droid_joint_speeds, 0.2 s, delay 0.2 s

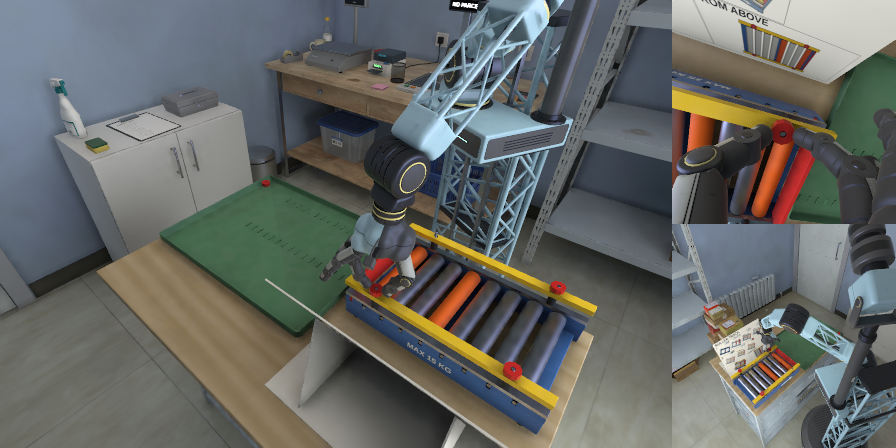R joints -71 49 -40 102 40 43 58, 571 437 135, 5 -4 -100, 67 -74 6, 22, tips 0 -25 176, 30 104 171, 0 20 177, -30 105 171. Torso joints 625. Base. Camera 860 931 715, -30 -74 -60, -93 38 0

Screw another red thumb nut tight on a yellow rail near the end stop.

[-0.16, 0.19, -0.33, -0.05, 0.35, 0.30, 1.51, 0.95, 0.000, 0.000, 0.000, 0.000, 0.006, -0.004, 0.000, 0.000, 0.000, 0.000, 0.000, 0.000, 0.000, 0.000, 0.000, 0.00]
